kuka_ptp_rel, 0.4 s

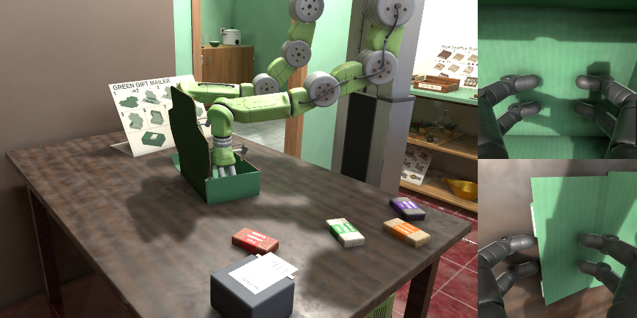R joints 21 9 20 65 54 -121 -67, 497 -303 5, 1 23 -97, 3 97 23, 48, tips 18 -32 131, 18 32 131, -18 33 131, -18 -32 131. L joints -24 5 49 28 30 -99 -38, 512 6 1, 1 0 -100, 4 100 0, 39, tips 19 27 131, 18 -28 130, -18 -28 131, -18 28 130. Torso joints 708. Base. Camera 1003 1071 544, -43 -83 -35, -89 45 2

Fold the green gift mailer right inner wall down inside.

R: PTP_REL {A1 -2.24, A2 -2.24, A3 2.52, A4 1.87, A5 1.67, A6 -2.49, A7 4.14}
R: GRIP(48.3)
L: GRIP(45.4)
L: SET_thumb({thumb_x -0.1, thumb_y 0.4, thumb_z -0.9})
L: SET_ring({ring_x 0.0, ring_y -0.9, ring_z 0.0})
